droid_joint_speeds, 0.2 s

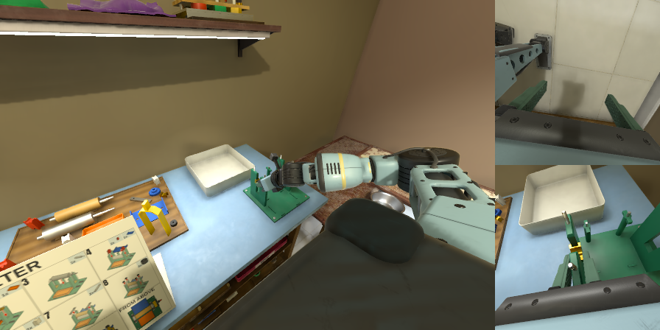R joints 80 75 -92 112 34 -40 63, 518 -402 948, 72 3 -70, 3 -100 -1, 20. L joints -6 16 -26 41 -161 19 -170, 14 323 417, -1 0 -100, 2 100 0, 110. Torso joints 499. Base. Camera 110 -50 1439, 67 -46 -59, -57 -82 0

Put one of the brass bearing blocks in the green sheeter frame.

[-0.61, 0.09, 0.22, 0.14, -1.74, 0.27, 1.32, 0.84, 0.00, 0.00, 0.00, 0.00, 0.00, 0.00, 0.00, 0.00, 0.000, 0.000, 0.000, 0.00]
